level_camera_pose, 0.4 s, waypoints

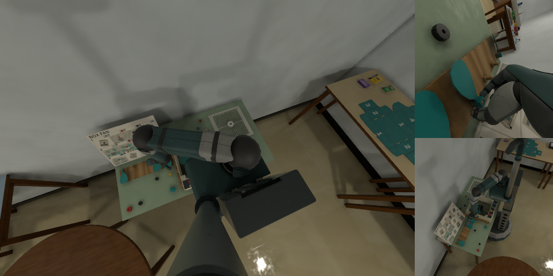R -392 1017 224, -16 89 42, -94 0 -35, 14, tips 15 26 124, 16 67 125, 6 43 74. Base. Camera 1791, 0 93 36, 100 0 0
R402754306484589542406500465014t500500500i500500500m500500500 B500500500

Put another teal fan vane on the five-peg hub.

R402754306484589542406500465007t500505500i500495500
